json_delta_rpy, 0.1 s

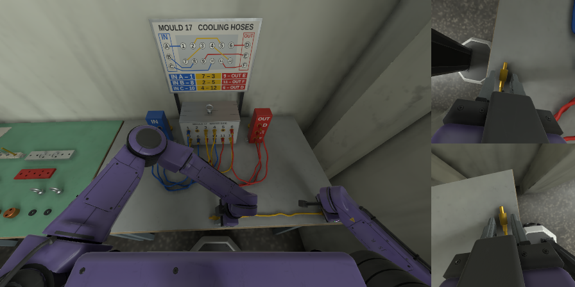R 271 -466 874, 1 -39 -92, -100 -4 0, 34. L 254 -10 873, -2 39 -92, 100 4 0, 34. Base. Head 0 52. Camera 126 -1 1538, 62 0 -79, 0 -100 0

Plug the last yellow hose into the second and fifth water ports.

{"right": {"position": {"x": -0.1, "y": 0.0, "z": -0.7}}, "left": {"position": {"x": 0.1, "y": -0.1, "z": -0.3}}}
